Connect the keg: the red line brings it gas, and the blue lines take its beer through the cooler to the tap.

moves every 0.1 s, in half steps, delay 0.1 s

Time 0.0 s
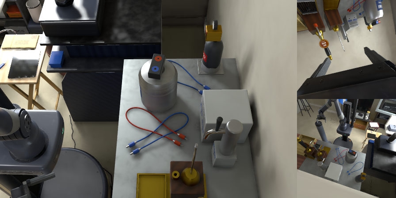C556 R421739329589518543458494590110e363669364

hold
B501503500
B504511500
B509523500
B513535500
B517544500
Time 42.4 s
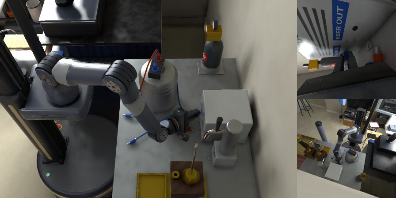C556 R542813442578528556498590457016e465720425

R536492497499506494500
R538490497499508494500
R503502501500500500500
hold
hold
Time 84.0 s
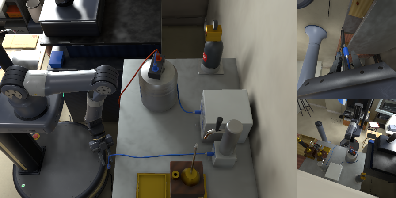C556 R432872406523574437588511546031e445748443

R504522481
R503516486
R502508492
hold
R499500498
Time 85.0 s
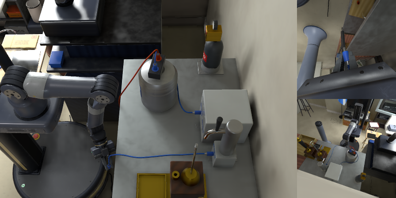C556 R433877402523575437588511546016e444753435

hold
R496484500499506498500
R493466500500514496500
R491438501499524494500
R487410501499534491500
R483386506499544487500
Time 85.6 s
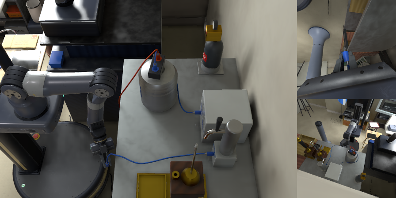C556 R432867402517573434594508534016e444745438

R480372510499550484500
R490372514503550482500
R501370516507550477500
R520380516512548474500
R540386515515546472500
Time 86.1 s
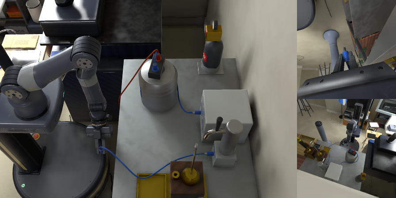C556 R430834406500575433599490489016e434709444

R562400513522544467500
R579414514528542466500
R597438515535540466500
R615454518542540465500
R626476520546538464500
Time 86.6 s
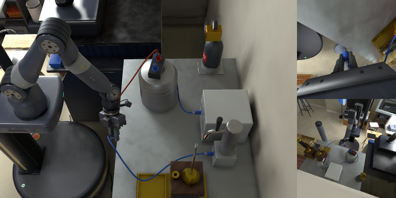C556 R451811411502589455580472447016e413684441

R637488523549536462500
R638502525549534462500
R640508528548536460500
R637512530547536459500
R636512533546536457500
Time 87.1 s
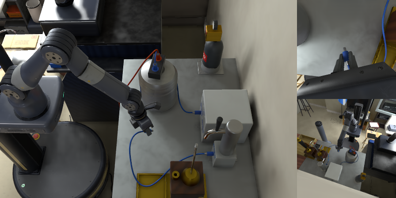C556 R489809417527596493547481414016e417689433

R631514532545540458500
R625518530543544459500
R606522523536540468500
R593526517529538475500
R570526510520528483500
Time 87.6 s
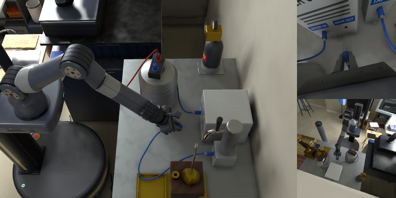C556 R522813424559580510509506401016e429704430

R549522507514520492500
R528514504507510496500
R513508501
hold
hold
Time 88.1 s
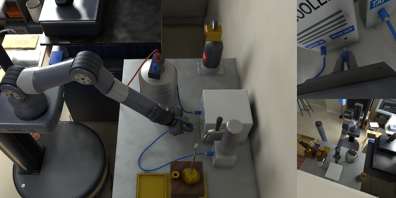C556 R533817425565575509497514401016e435714431

hold
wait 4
R502498499
R504496495
R506494494
R506492494
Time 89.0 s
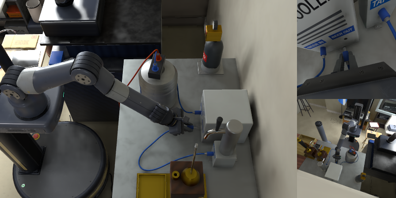C556 R533817425565576509497514401016e435714431

R507492493
R506492491
R507492493
R506492494
R506494494
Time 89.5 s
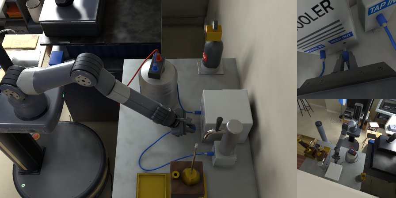C556 R536816423565575509497514401016e435715430

R507496496502502499500
R510498496
R510500496499500498500
R509502499
R509500499
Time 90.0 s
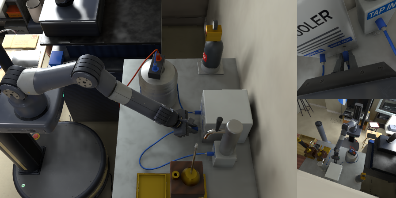C556 R538815422565575509497514401016e436717429

R509496499
R512496500
R513498501
R514498500501500497500
R516498499
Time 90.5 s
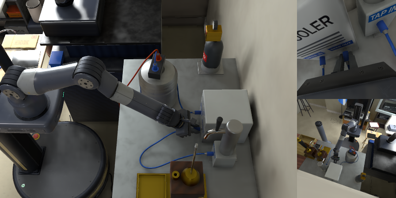C556 R540815422565575508497514401016e437719429

R516496499500500496500
R521496499
R523494500500502496500
R528494499
R532494499500502493500
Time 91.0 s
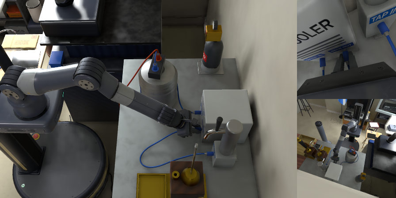C556 R542815422566575509497514401016e437720429

R535492499499502491500
R535492499
R502502499500500500500
hold
hold
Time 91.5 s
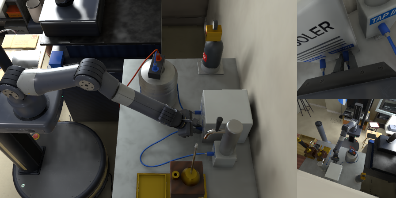C556 R543815422566574509497515401016e437721429

hold
hold
hold
R498502501
R494502501
R493502500
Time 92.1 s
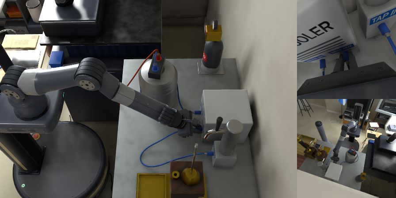C556 R543815422567574509497515401016e437721429

hold
hold
R497498499500500500500
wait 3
R497498499500500500515
hold
hold
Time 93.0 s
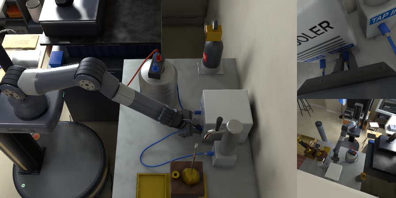C556 R543815422567574509497515401016e437720429

hold
hold
hold
R488492500
R478486499499498503500
R464474499496494505500
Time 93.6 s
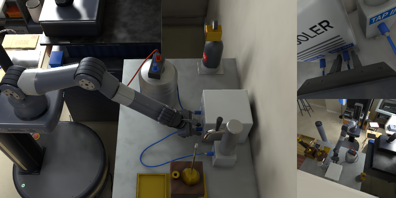C556 R542815422567574509497515401031e437719429

R448464500488490507500
R425458504478480514500
R407462509469470522500
R391468507459464528500
R379474503451462531500
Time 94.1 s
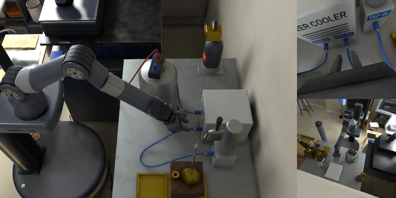C556 R526806422558581506511500401031e429703431

R374480499447462533500
R370484496447462533500
R371486498449462532500
R371488501449462532500
R370492508450460529500
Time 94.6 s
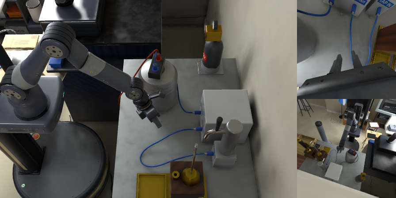C556 R492801423535592481549465420031e414685440

R375500515452460525500
R379510526455456523500
R388520537460454523500
R394532550463450523500
R405542559467448523500
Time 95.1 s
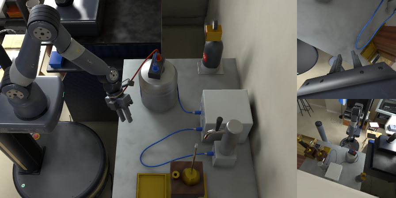C556 R459803428527585455582455465031e405678451

R420550569471446521500
R437554577472444520500
R452562589474438519500
R463566596475436516500
R473568600474436511500
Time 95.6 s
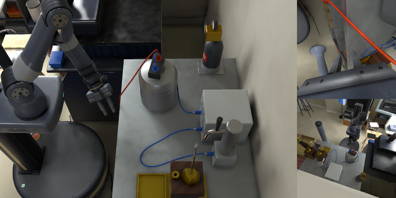C556 R439816448538576448592470524031e410687475

R479568603478438509500
R485570597481442507500
R489572587482446504500
R494564563487458501500
R502550537493472500500
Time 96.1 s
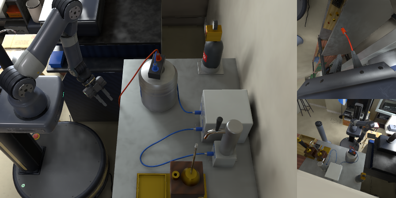C556 R433836474559570459565488575031e408711507

R506536517497484502500
R507518503
R505506497
hold
hold
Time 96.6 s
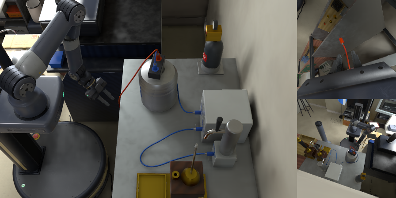C556 R435844479564569465554492584031e409721512

hold
R501508494498500501500
R508518490495500503500
R515534486493500507500
R521548480490498511500
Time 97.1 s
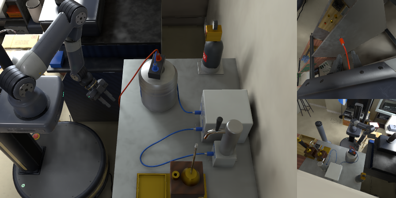C556 R436847478563569463555495584031e410723512

R523556476489498512500
R521554477489500512500
R514540482491500508500
R509524487494500506500
R503510493
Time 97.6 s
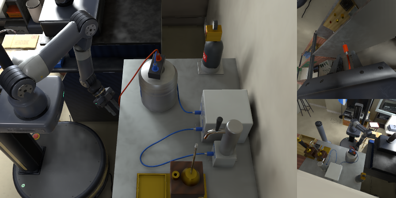C556 R441860473556571457554508584031e419735508

hold
hold
hold
R502506496500498500500
R507514493498498501500
R513522487
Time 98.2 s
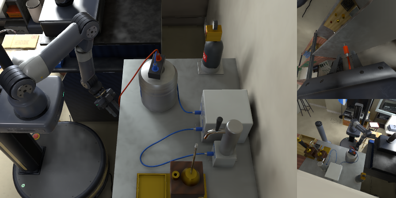C556 R442862472556571457553509584031e420736507

R517526485499500503500
R517526482
R515520486500500500500
R511514491
R507510493
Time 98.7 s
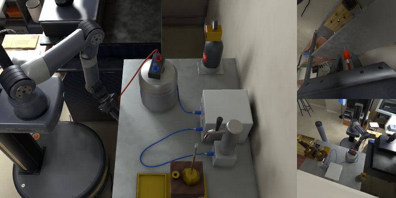C556 R446868468555571456553511584031e425743503

hold
hold
hold
R499498498500500500469
hold
hold
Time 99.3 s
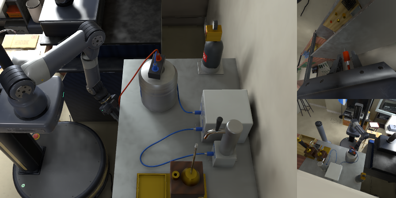C556 R447869468555571456553511584029e426744502

hold
hold
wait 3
R497488507502504496500
R492470514507510493500
R483446525513518487500
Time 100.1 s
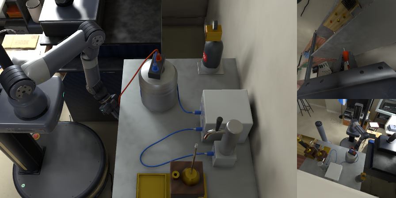C556 R447868469555571456554510584016e426743502

R477424535519526481500
R473404543525534475500
R470390547531542471500
R473386547536544471500
R480384548540546470500
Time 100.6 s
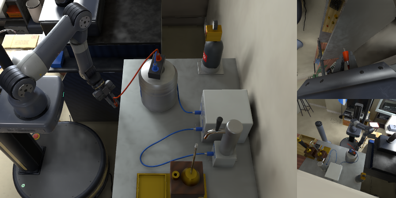C556 R441847479556569455574482565016e413722509

R498388546542548474500
R515392547546550476500
R536400546548548479500
R554402544549546481500
R569412539547544485500
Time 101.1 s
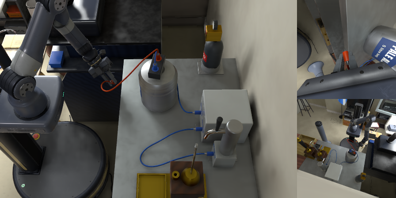C556 R442817493554574460583446512016e397692499

R582416541551544487500
R593424539552542489500
R599432537553540490500
R603442537557538493500
R606448538560538493500
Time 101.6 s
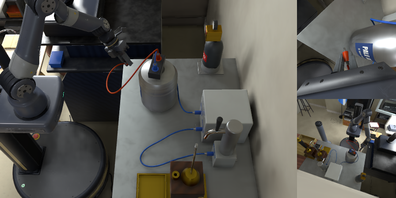C556 R465795504549584477570446453016e396680482

R609452538560538493500
R612456539562538494500
R609462538563538496500
R606462538563536496500
R602462535564536497500
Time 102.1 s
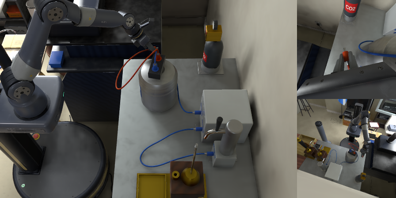C556 R495783515550586508542484411016e405684476

R600462532564536497500
R598462528566534499500
R594462526564532500500
R592466518558530499500
R586474513549524500500
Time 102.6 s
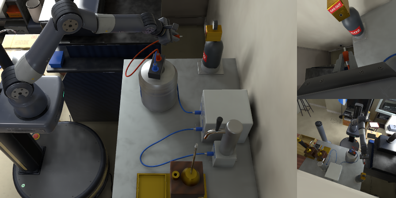C556 R524772524559571538511540409016e418693472

R569486509536516501500
R548496505522510501500
R527500502
R512502500
hold
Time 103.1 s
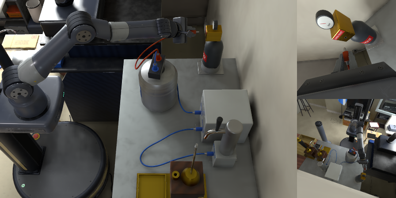C556 R541768526565559548499564423016e427705471

R499500498502500499500
hold
hold
hold
hold
hold
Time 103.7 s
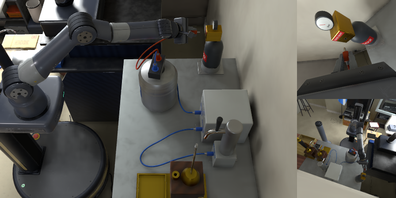C556 R541769526565559548499564423016e428706471

hold
hold
R496496498
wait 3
R500496496
R503496493
R506496491500502500500
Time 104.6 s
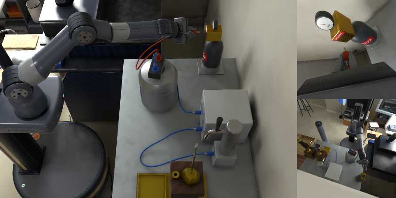C556 R541768526565559548499564423016e428705471

R506496491
R506496491
R506498491
R506498491
R506496491
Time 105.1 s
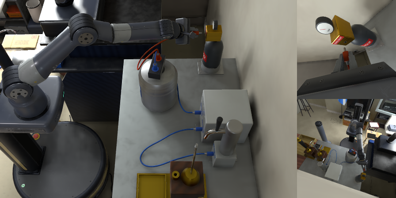C556 R544768524565559548498564423016e429707471

R506496491
R506496491500502500500
R506498494
R508500497
R508500497
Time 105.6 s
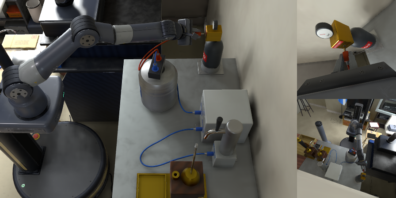C556 R546768522566559547497564423016e430708470

R508500497
R508498497
R509496499
R509496499501500497500
R511494498
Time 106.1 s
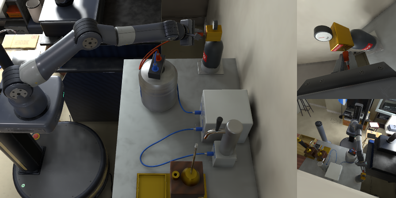C556 R548769522565559547497564423016e432712470

R515494498501502497500
R515494498
R515494498500502496500
R520494497501502494500
R522494498
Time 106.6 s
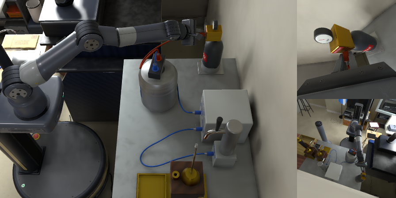C556 R550769522566559547497564423016e433714470

R524492497501504494500
R527492497
R531492497
R502500499500500500500
hold
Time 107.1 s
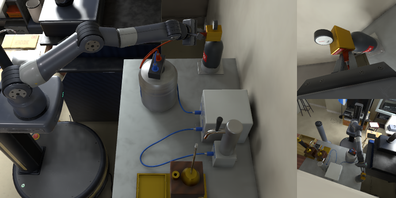C556 R551769522566559546497564423015e434717471

hold
hold
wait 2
R498500497
R493500497
hold
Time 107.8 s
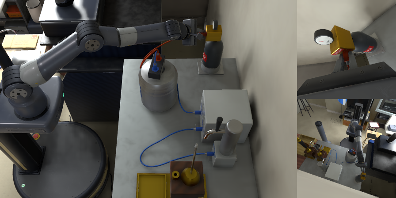C556 R551769522566559546497564423015e433715470

hold
R496496498500500500500
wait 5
R496498498
hold
R496496498500500500515
hold
hold
